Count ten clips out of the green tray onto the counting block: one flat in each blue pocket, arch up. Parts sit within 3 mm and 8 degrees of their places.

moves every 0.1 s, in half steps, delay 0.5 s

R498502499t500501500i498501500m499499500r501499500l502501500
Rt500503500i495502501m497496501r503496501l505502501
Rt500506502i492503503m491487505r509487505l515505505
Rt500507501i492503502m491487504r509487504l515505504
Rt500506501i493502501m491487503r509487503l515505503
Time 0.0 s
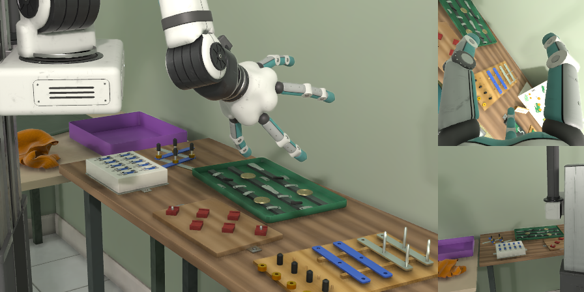C516 R524573547554546571573516434158t500410647i585472647m553573647r447573647l415472647e461452531

Rt500505500i495501500m490487502r510487502l516505502
Rt500506501i495501500m490487502r510487502l516505502
Rt500507501i495502500m490487501r510487501l515505501
Rt500508500i495502500m491487500r509487500l515505500
Rt500507500i495502500m491487499r509487499l515505499
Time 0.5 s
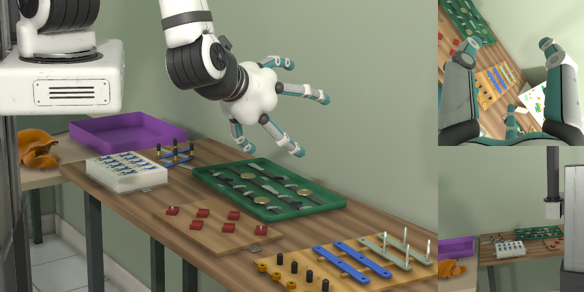C516 R524573547554546571573516434139t500417648i577475649m544561651r456561651l429477651e461452531

Rt500508499i495502500m491487498r509487498l515505498
Rt500509498i495502499m491487497r509487497l515505497
Rt500509498i495501499m491487497r509488497l514505497
Ri495501499m491488496r508490497l512504497
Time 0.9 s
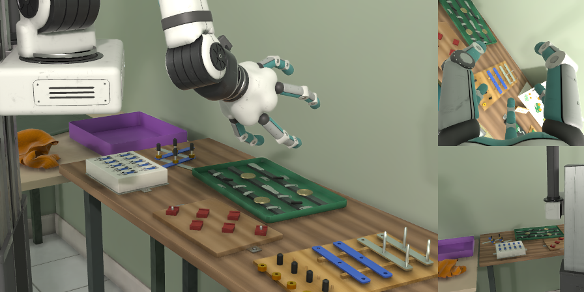C516 R524573547554546571573516434108t500425649i570477649m533545653r467545653l447483653e461452531

Ri495501499m491488495r507491498l511503498
Ri495502499m491488494r506492498l509503498
R497502501m492489493
Ri498501499m492489493
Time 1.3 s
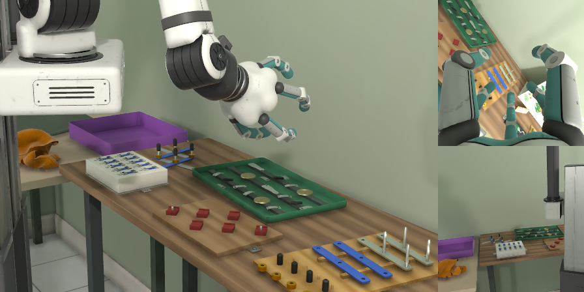C516 R524573547554546571573516434075t500437647i564480648m522529650r479529650l466489650e461452531

Rm492490492
Rm493490492
Rm493490491
R498504506499498502500m493491490
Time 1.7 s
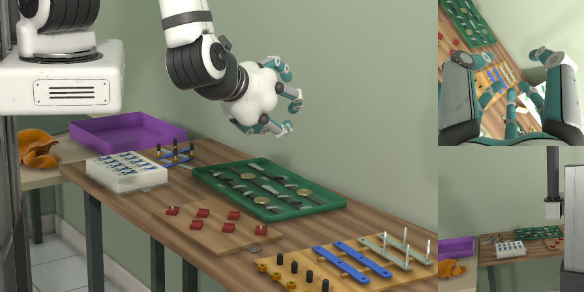C516 R524573547554546571573516434051t500440647i558481647m511514644r487518647l478493648e461452531

R499510527495494513500m494491490
R497518554488488526500m494492489
R496528581480484537500m495492489
R494534598472482541500m495493489
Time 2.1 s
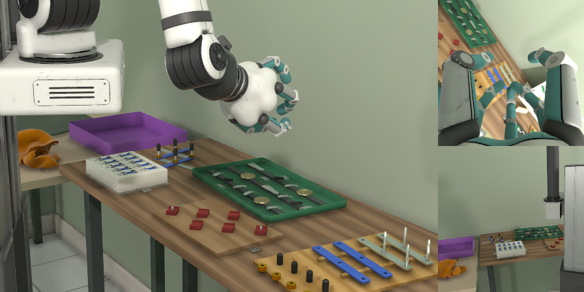C516 R524573547554546571573516434040t500440647i556482646m502503636r488517647l480494647e461452531

R492534604468482540500m495494488
R490534603467482532500m496494488
R487536600465484525500m497496490
R484536601465486519500m498498492
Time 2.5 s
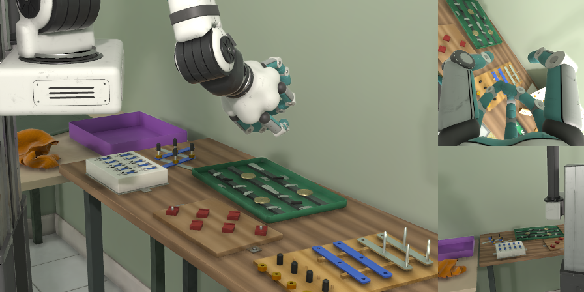C516 R523575552546553571574521436044t500440647i556482646m495492624r488517647l480494647e462450536

R483536603466488511500m499499494
R483538604468490505500m500500494
R478540605470492500500m500500495
R476540606472492494500m500500495
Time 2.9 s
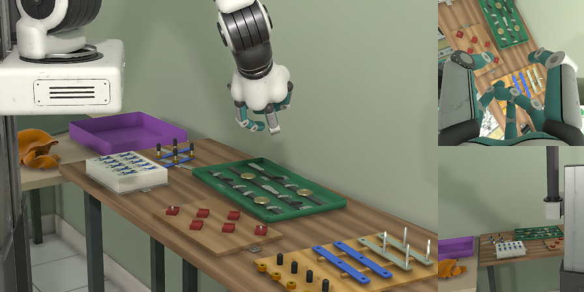C516 R521583573519577561575528441050t500440647i556482646m489484610r488517647l480494647e462447552

R475538604476494489500m500500495
R475536595484498486500m501501496
R477534585488500485500
R478532582494502483500
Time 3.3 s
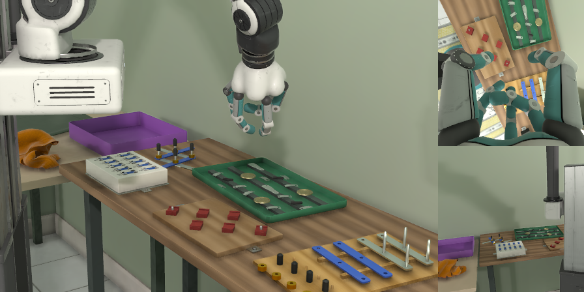C516 R518591595506592540578521441052t500440647i556482646m487482601r488517647l480494647e464446566

R479532586501504481500
R476532583504504482500
R481526570507504486500
R484518554510504489500
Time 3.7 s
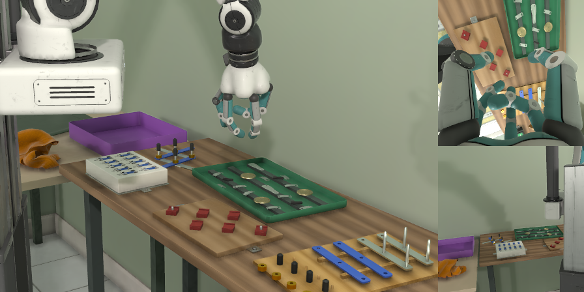C516 R513600619512597521582503442051t500440647i556482646m488483594r488517647l480494647e465450585

R486516544512504492500
R487516540511504493500
R488520545512506492500
R483528568521510491500
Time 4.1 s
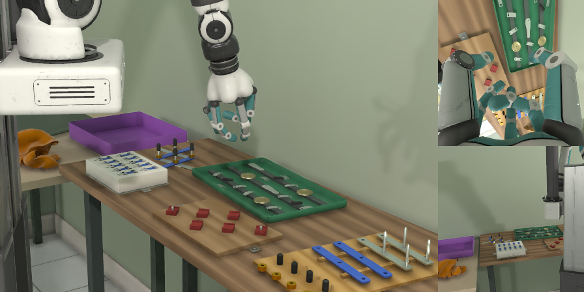C516 R509606635524595519580492441051t500440647i556482646m488483593r488517647l480494647e465454596

R477536592529512490500
R475542604541514494500
R476544604547516500500
R481542587545514506500
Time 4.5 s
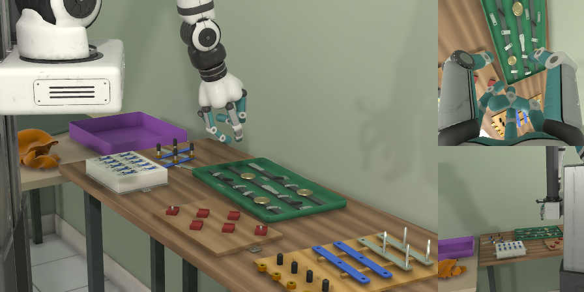C516 R507610647532591525577491437051t500440647i556482646m488483593r488517647l480494647e465459606

R485536565536510507500
R491526535524506505500
R497516514
hold
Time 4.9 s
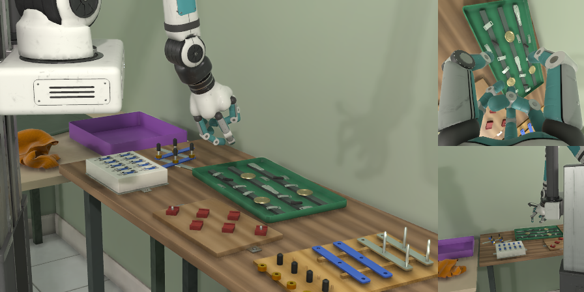C516 R503617664539583539572499430051t500440647i556482646m488483593r488517647l480494647e464467618

R498502499502500501500
hold
hold
hold
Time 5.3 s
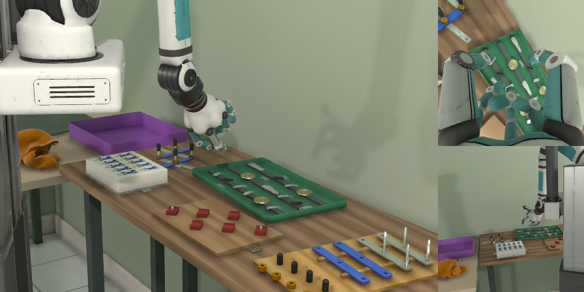C516 R500624680540573556565520427051t500440647i556482646m488483593r488517647l480494647e466479628

hold
hold
R500500496
R500500494
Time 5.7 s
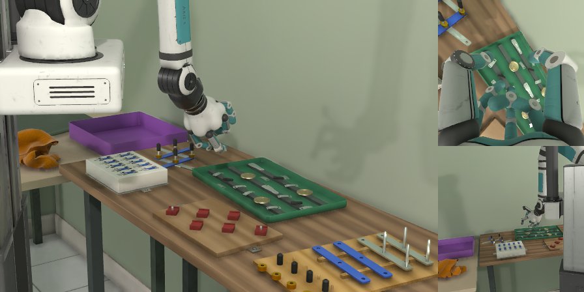C516 R500625681540572557565522427051t500440647i556482646m488483593r488517647l480494647e466480629

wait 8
R497510520494504498500
R494522545490506498500
R494548568483510505500
R496568575481514512500
R497568565485514518500
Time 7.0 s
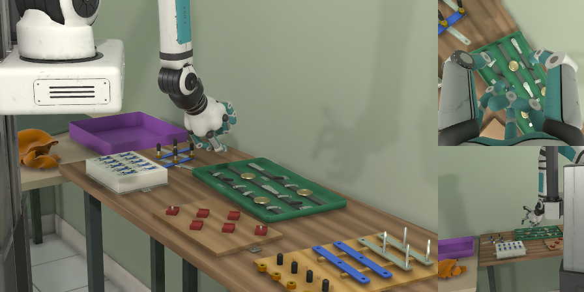C516 R500625680540572557565522427051t500440647i556482646m488483593r488517647l480494647e466480629

R499554544489510517500
R501534522493506512500
R499518508
R500508500
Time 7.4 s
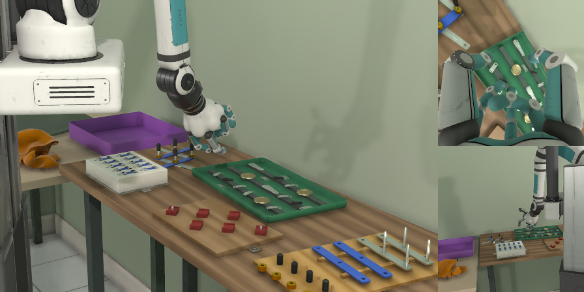C516 R500632691542578548560516422051t500440647i556482646m488483593r488517647l480494647e462488636

hold
hold
hold
hold
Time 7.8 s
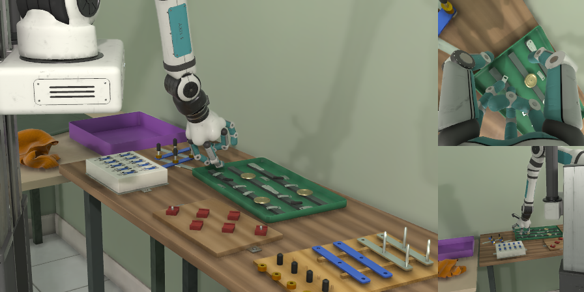C516 R500642699536585539553516417051t500440647i556482646m488483593r488517647l480494647e462495640

Rr499501500l499499500
hold
hold
Rr499501500
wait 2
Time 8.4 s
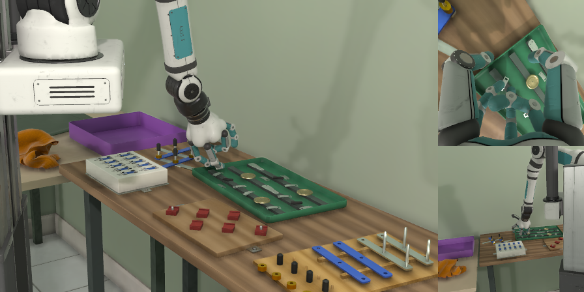C516 R500643699536585539553516417052t500440647i556482646m488483593r487518647l479493647e462496640

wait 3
R499510497l499500500
R499518497502500501500
R499522497
R501518498
R498514499
R498508499
hold
Rl499500500
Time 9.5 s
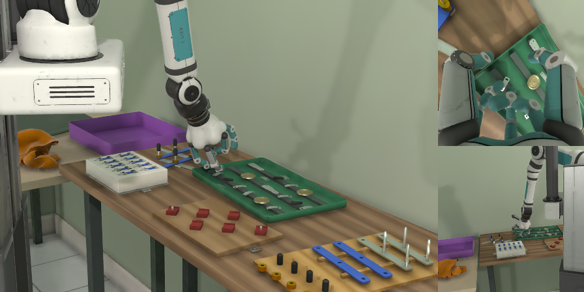C516 R500645699536585539553516417052t500440647i556482646m488483593r487518647l479493647e463498640

Rr499500500
Rr498501500l498500500
Rr500498500l501501500
hold
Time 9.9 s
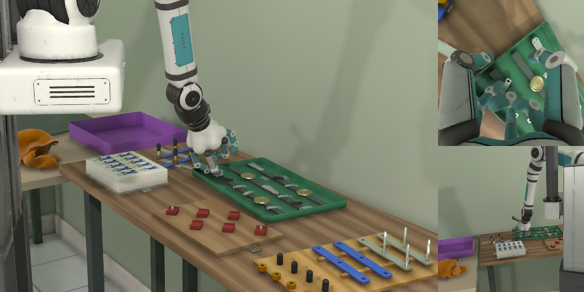C516 R500648699536585540553517417052t500440647i556482646m488483593r487518647l479493647e463500641

Rl501502500
Rr500498500l501502500
Rl501501500
Rr501499500l502500500
Rl502499500
Rr501499500
Rr501499500l502500500
Rr501499500l501501500
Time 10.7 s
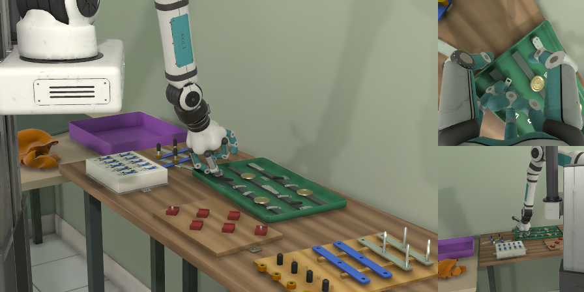C516 R500648699536585539553516417050t500440647i556482646m488483593r488515646l481495646e463500641

Rr501499500l501501500
Rl501501500
Rl501502500
hold
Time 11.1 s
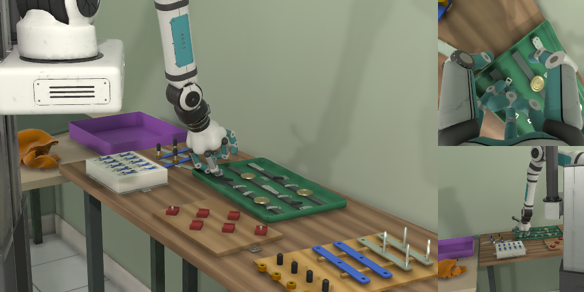C516 R500648699536585539553516417050t500440647i556482646m488483593r489515646l483494646e463500641

Rr500498500
Rl501502500
Rr499498500
hold
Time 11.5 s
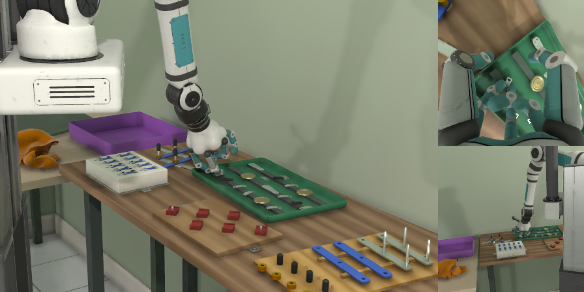C516 R500648699536585539553517417049t500440647i556482646m488483593r490515647l483494647e463500641

Rr499498500
Rl501502500
hold
R499500497
